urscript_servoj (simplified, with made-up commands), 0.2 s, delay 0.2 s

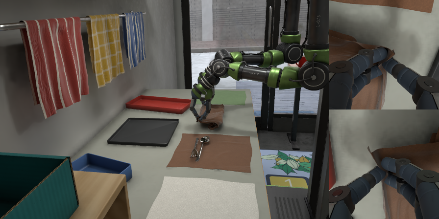R joints -25 -7 104 -23 -56 -147, 479 -67 57, 11 0 -99, -99 3 -11, 0, tips 0 -6 146, 12 5 147, -12 6 148. L joints -17 -10 107 -19 -53 -154, 479 147 55, 12 0 -99, 99 7 12, 0, tips 0 6 147, 12 -5 148, -12 -6 147. Torso joints 681. Base. Camera 323 1333 515, 24 -91 -33, -97 -23 -6
right: servoj([-0.4387, -0.1283, 1.8154, -0.3958, -0.9687, -2.5619])
right: rq_move(255)
right: set_thumb([0.000, -0.006, 0.146])
right: set_index([0.012, 0.005, 0.147])
right: set_middle([-0.012, 0.006, 0.148])
left: servoj([-0.2974, -0.1771, 1.8622, -0.3333, -0.9311, -2.6864])
left: rq_move(255)
left: set_thumb([0.000, 0.006, 0.147])
left: set_index([0.012, -0.005, 0.148])
left: set_middle([-0.012, -0.006, 0.147])
set_torso([0.681])
set_base([0.000, 0.000, 0.0000])

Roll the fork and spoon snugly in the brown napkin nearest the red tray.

right: servoj([-0.4181, -0.0882, 1.7253, -0.3602, -0.9628, -2.5831])
right: rq_move(254)
right: set_thumb([0.000, 0.010, 0.138])
right: set_index([0.012, -0.007, 0.142])
right: set_middle([-0.012, -0.008, 0.141])
left: servoj([-0.2847, -0.1351, 1.7775, -0.3089, -0.9424, -2.7049])
left: rq_move(254)
left: set_thumb([0.000, -0.011, 0.138])
left: set_index([0.012, 0.009, 0.141])
left: set_middle([-0.012, 0.005, 0.142])
set_base([0.000, 0.000, -0.0001])
